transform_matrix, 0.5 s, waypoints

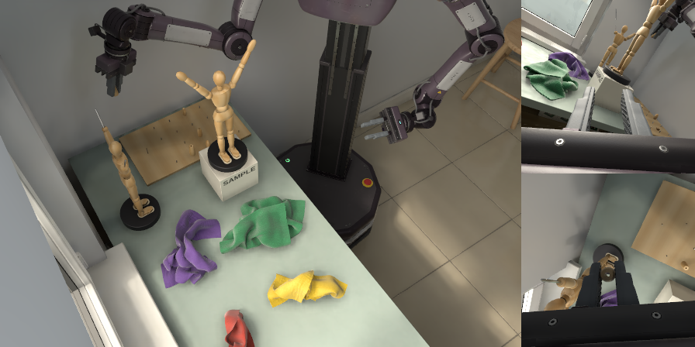R 478 -542 1139, 26 -19 -95, -94 17 -30, 15. L 193 150 911, 64 -76 12, -72 -54 43, 30. Base. Camera 1319 219 2207, -54 -21 -82, -34 94 -2
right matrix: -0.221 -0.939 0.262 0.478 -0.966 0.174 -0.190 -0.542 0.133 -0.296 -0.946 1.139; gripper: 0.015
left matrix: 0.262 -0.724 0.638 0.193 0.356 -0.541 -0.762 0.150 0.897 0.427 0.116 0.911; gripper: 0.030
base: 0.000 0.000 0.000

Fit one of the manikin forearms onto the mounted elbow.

right matrix: -0.025 -0.929 0.370 0.540 -0.994 -0.015 -0.107 -0.557 0.105 -0.371 -0.923 1.189; gripper: 0.008
left matrix: 0.262 -0.724 0.638 0.193 0.357 -0.541 -0.761 0.150 0.896 0.428 0.117 0.911
